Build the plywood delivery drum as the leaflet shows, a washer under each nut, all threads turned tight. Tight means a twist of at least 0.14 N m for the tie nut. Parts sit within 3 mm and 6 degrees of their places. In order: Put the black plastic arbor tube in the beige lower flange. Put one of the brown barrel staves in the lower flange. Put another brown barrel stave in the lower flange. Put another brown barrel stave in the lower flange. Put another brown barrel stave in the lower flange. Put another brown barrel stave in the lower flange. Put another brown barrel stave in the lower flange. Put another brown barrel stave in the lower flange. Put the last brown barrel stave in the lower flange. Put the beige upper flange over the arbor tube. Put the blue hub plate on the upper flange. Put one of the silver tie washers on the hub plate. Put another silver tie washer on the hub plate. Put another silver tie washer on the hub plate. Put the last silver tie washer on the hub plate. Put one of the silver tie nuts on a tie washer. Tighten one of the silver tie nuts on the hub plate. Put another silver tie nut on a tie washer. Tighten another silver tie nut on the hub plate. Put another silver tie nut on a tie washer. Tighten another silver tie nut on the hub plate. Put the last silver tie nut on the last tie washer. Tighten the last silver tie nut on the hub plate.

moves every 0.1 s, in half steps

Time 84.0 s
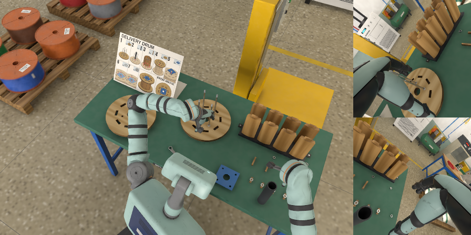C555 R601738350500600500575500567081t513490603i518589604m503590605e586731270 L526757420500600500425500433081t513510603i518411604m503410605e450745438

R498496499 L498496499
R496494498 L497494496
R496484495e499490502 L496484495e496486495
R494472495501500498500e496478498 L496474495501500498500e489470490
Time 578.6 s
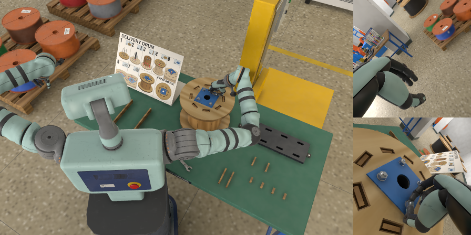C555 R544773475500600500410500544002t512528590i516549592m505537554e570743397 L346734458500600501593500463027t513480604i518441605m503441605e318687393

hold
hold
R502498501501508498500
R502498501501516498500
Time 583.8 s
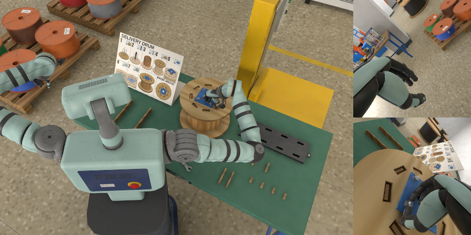C555 R536773461500600500423500564006t514524591i516548592m505537562e572748380 L346734458500600500593500463027t513480604i518441605m503441605e318687393

R502498496500518500500t503520489i504483487m500500497
R500496496500518500500t503521488i504481485
R500496496500518500500t503522487i504480484m500500497
R499498497500518500500i505479484
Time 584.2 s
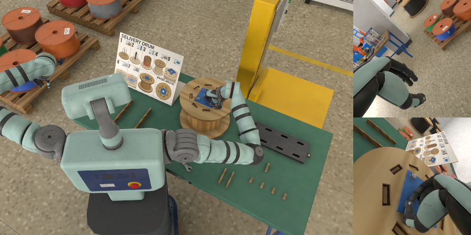C555 R537773461500600500433500574003t513527590i515548592m505537559e572750378 L346734458500600501593500463027t513480604i518441605m503441605e318687393

R501498498500518500500i505479483m500500497e494516495
R501498498502518501500
R501498498500520500500
R501498498500520500500m500500498
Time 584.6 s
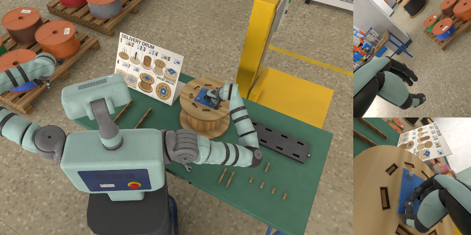C555 R537773461500600500444500583003t513527590i516548592m505537556e571752376 L346734458500600501593500463027t513480604i518441605m503441605e318687393

R501498498500518500500
R501498498500518500500
R501500498500518500500m500500498
R501500498500518500500
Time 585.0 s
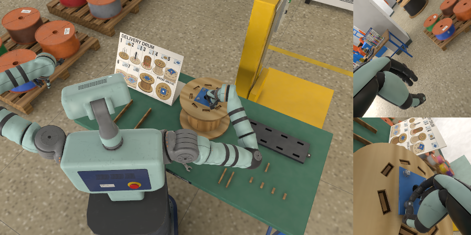C555 R537773461500600500456500590003t512527591i516548592m505537555e570753375 L346734458500600501593500463027t513480604i518441605m503441605e318687393

R499498497500520500500
R499498497502518501500t506522486m500501499
R501500498502510501500
hold
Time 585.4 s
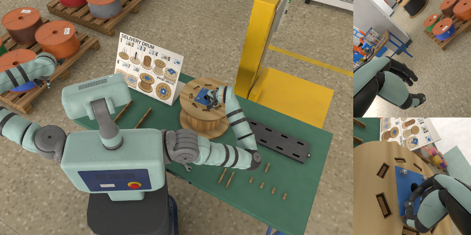C555 R537773460500600500466499594003t512527591i516548593m505538553e569755375 L346734458500600500593500463027t513480604i518441605m503441605e318687393

hold
hold
Rt505517490i504483487
Rt502506497i501493496
Rt500499500i500501500
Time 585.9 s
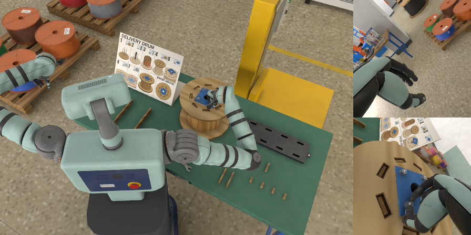C555 R537773460500600500466499594003t512527591i515548592m505538553e569755375 L346734458500600501593500463027t513480604i518441605m503441605e318687393

R499498497t500498500
Rt500498500i500503500
Rt500497500i500503500
Rt500494500i499507500m500500501
Rt501496500m500499505
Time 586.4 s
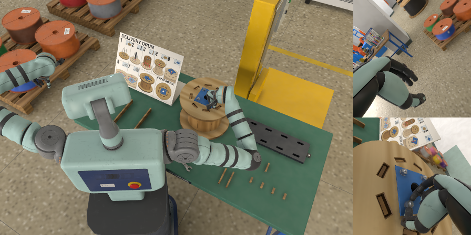C555 R537773460500600500467499594008t512524590i515551592m505538553e569755375 L346734458500600500593500463027t513480604i518441605m503441605e318687393

Rt501500500i499504499m500498506
Rt502502500m500499506
Rm500500505
hold
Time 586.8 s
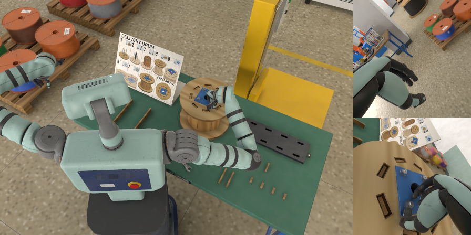C555 R537773460500600500467499594011t514522590i514556592m505536559e569755374 L346734458500600501593500463027t513480604i518441605m503441605e318687393

hold
Rm500500501
R501494498t500497500i500503500
R504474493t499491501i499508500
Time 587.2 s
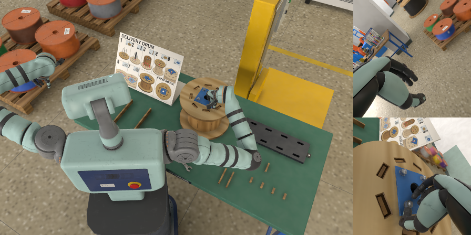C555 R537772460500600500467499594013t514521590i514558592m505536562e569754375 L346734458500600500593500463027t513480604i518441605m503441605e318687393

R506454483t499490501i499509500
R516446468t499493500
R526446453
R538442434498500499500
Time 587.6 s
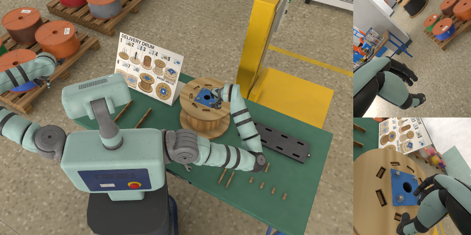C555 R542761452500600501467499594025t513513591i513566592m505536562e572749370 L346734458500600500593500463027t513480604i518441605m503441605e318687393

R545436422
R544438424
R539444432
R531458448
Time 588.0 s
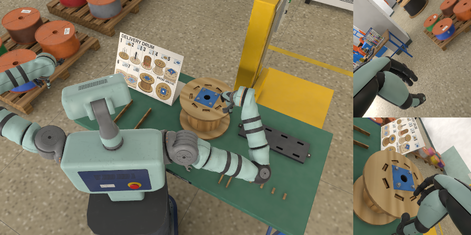C555 R551748437500600501467499594026t513513591i513566592m505536562e573745357 L346734458500600501593500463027t513480604i518441605m503441605e318687393

R521470464
R510482480
hold
hold
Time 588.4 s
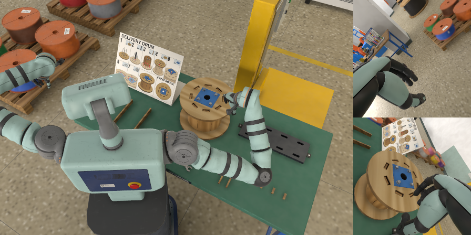C555 R553746433500600500467500594026t513513591i513566592m505536562e573743353 L346734458500600501593500463027t513480604i518441605m503441605e318687393

hold
hold
hold
hold
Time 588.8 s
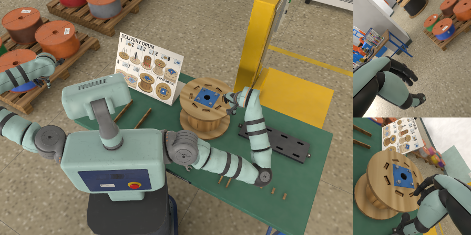C555 R553746433500600500467500594026t513513591i513566592m505536562e573743353 L346734458500600501593500463027t513480604i518441605m503441605e318687393

hold
hold
hold
hold
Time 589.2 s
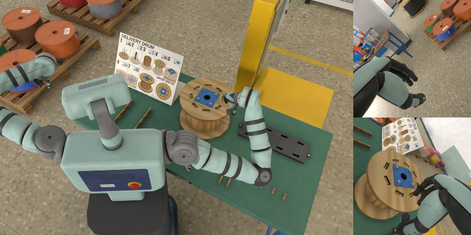C555 R553746433500600500467500594026t513513591i513566592m505536562e573743353 L346734458500600501593500463027t513480604i518441605m503441605e318687393

done
